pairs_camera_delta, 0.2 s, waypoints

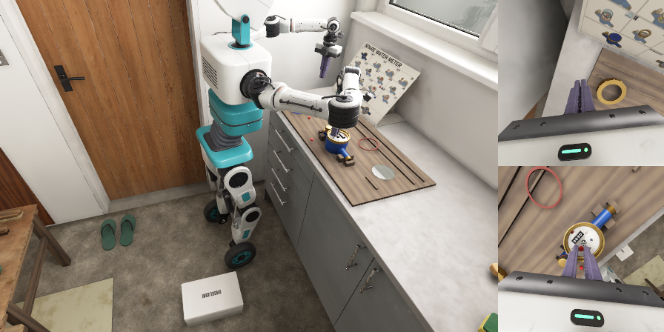R 372 -147 1237, -2 74 67, -61 53 -59, 15. L 404 -496 1565, -2 74 67, 74 47 -49, 3. Base. Camera 1719, 2 -74 -67

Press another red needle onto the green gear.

R: position x=-5 y=-13 z=-9 rotation rx=+0.1 ry=-1.3 rz=-1.2 | L: position x=+0 y=+0 z=+0 grip=+3 | base forward=+0 left=+0 turn_left=+0.0
